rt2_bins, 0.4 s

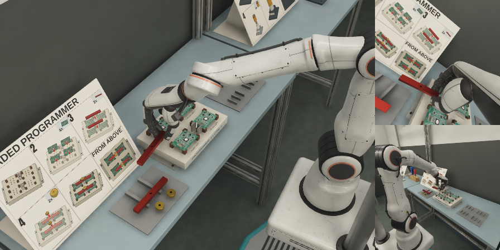R 562 143 93, 1 2 -100, 100 -9 1, 13, tips 21 49 176, 33 82 178, 9 84 177, -14 60 79, -31 60 72. Base. Camera 20 961 1121, 34 -61 -71, -88 -48 0

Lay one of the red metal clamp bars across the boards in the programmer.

0 139 47 148 131 127 127 254 128 128 128 128 128 128 128 128 128 128 128 128 128 128 128 128 128 128
